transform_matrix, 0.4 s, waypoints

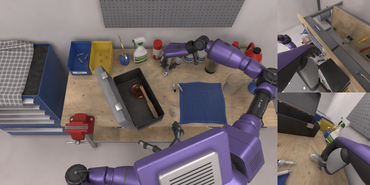R 730 -675 32, 6 14 -99, 87 47 12, 25, tips 26 58 217, 37 109 219, 7 110 219, -21 113 212, -48 110 191. L 417 -218 90, 94 -22 -26, 28 93 23, 168, tips 26 43 201, 36 -207 201, 7 -207 202, -22 -208 195, -49 -203 164. Camera 188 151 1509, 33 -31 -89, -70 -71 -1
right matrix: -0.486 0.872 0.060 0.730 0.869 0.475 0.142 -0.675 0.096 0.121 -0.988 0.032; gripper: 0.025; thumb: 0.026 0.058 0.217; index: 0.037 0.109 0.219; middle: 0.007 0.110 0.219; ring: -0.021 0.113 0.212; little: -0.048 0.110 0.191
left matrix: -0.189 0.280 0.941 0.417 0.291 0.931 -0.219 -0.218 -0.938 0.233 -0.257 0.090; gripper: 0.168; thumb: 0.026 0.043 0.201; index: 0.036 -0.207 0.201; middle: 0.007 -0.207 0.202; ring: -0.022 -0.208 0.195; little: -0.049 -0.203 0.164

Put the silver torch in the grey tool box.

right matrix: -0.512 0.853 0.103 0.725 0.857 0.499 0.128 -0.662 0.058 0.154 -0.986 0.079; gripper: 0.010; thumb: 0.028 0.070 0.214; index: 0.036 0.102 0.217; middle: 0.007 0.105 0.218; ring: -0.021 0.112 0.212; little: -0.048 0.107 0.191
left matrix: -0.189 0.280 0.941 0.416 0.291 0.931 -0.219 -0.218 -0.938 0.232 -0.257 0.091; thumb: 0.027 0.043 0.201; little: -0.049 -0.204 0.163
